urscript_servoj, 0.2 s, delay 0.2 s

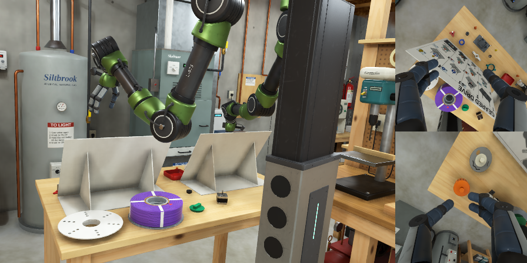R joints 27 29 58 -26 -55 -138, 609 -536 981, 0 0 -100, -49 87 0, 27, tips 0 -22 145, 12 21 146, -12 21 146. L joints 19 14 122 45 -105 112, 557 297 1230, 33 5 -94, 39 -91 9, 84, tips 0 51 146, 12 -50 147, -12 -50 147. Torso joints 830. Base. Camera -555 916 1379, 69 -70 -17, -70 -71 7
servoj([0.4766, 0.4987, 1.0207, -0.4461, -0.9527, -2.4018]) # right
rq_move(201) # right
set_thumb([0.000, -0.022, 0.145]) # right
set_index([0.012, 0.021, 0.146]) # right
set_middle([-0.012, 0.021, 0.146]) # right
servoj([0.3360, 0.2407, 2.1245, 0.7904, -1.8355, 1.9618]) # left
rq_move(85) # left
set_thumb([0.000, 0.051, 0.146]) # left
set_index([0.012, -0.050, 0.147]) # left
set_middle([-0.012, -0.050, 0.147]) # left
set_torso([0.830])
set_base([0.000, 0.000, 0.0000])

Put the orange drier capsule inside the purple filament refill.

servoj([0.4764, 0.5283, 0.8875, -0.4795, -0.8696, -2.3492]) # right
set_thumb([0.000, -0.023, 0.145]) # right
set_index([0.012, 0.021, 0.147]) # right
set_middle([-0.012, 0.022, 0.146]) # right
rq_move(84) # left
set_thumb([0.000, 0.052, 0.146]) # left
set_base([0.000, 0.000, 0.0001])
